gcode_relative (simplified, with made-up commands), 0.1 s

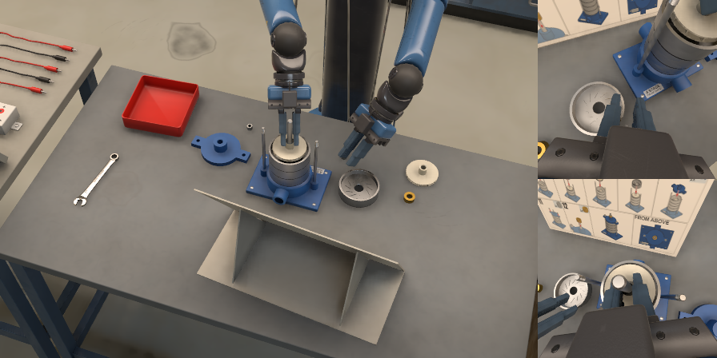R 500 -2 161, 61 21 -77, 33 -94 0, 18. L 443 126 84, 50 -39 -77, -61 -79 0, 21. Base. Camera 1539 325 1426, -57 -21 -79, -32 95 -1

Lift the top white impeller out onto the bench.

T1 G91 G1 X0.0 Y0.0 Z4.5 A0.0 B0.0 C0.0 S0.3
T2 G91 G1 X-0.1 Y-1.6 Z3.0
